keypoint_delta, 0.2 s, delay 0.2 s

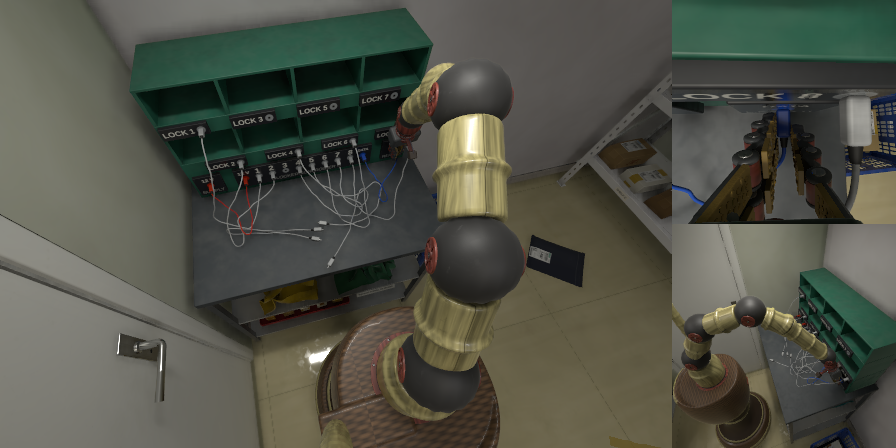R 222 814 779, 3 93 36, 95 -14 27, 12. Base. Camera 1698, 0 87 50, 100 0 0

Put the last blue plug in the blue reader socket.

R499502502512498503490501496 B500500501
